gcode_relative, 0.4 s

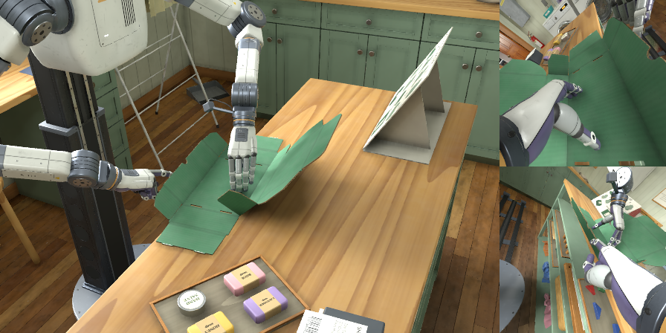R 236 -128 798, 12 19 -97, 51 83 22, 0, tips 25 83 87, 28 141 99, 6 40 64, -10 37 59, -23 38 55. L 409 56 814, 3 -3 -100, -34 94 -4, 96, tips 15 15 122, 21 -106 124, 2 -106 125, -13 -107 122, -28 -103 103. Base. Camera 996 -985 1624, -39 74 -55, 89 45 -3

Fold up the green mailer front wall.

T1 G91 G1 X45.9 Y2.5 Z26.0 A-15.4 B9.5 C-6.8 S0.0
T1 M100 (index) -4.5 4.5 -6.0
T1 M100 (little) 1.6 -0.1 -0.8
T2 G91 G1 X0.0 Y0.0 Z0.0 A0.0 B0.0 C0.0 S90.6
T2 M100 (thumb) 0.2 -1.7 0.3
T2 M100 (middle) 1.5 -1.1 0.4
